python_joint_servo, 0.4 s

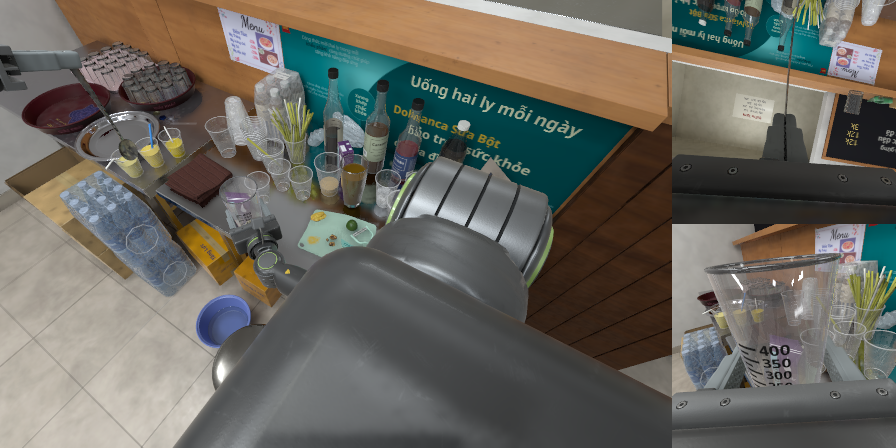R joints -1 4 84 -87 -30 -85, 563 -373 192, 85 -51 -9, -51 -86 0, 75. L joints 83 -11 36 70 -74 -50, 653 -243 602, -2 -94 -34, 99 2 -11, 1. Torso joints 864. Camera 95 -65 816, 31 -50 -80, -85 -53 0
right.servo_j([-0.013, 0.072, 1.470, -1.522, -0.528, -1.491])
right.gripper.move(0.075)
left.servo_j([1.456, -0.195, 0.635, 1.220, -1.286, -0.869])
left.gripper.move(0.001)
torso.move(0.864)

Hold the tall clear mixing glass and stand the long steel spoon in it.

right.servo_j([0.051, -0.001, 1.650, -1.129, -0.479, -2.022])
right.gripper.move(0.069)
left.servo_j([1.456, -0.196, 0.637, 1.219, -1.286, -0.868])
left.gripper.move(0.000)
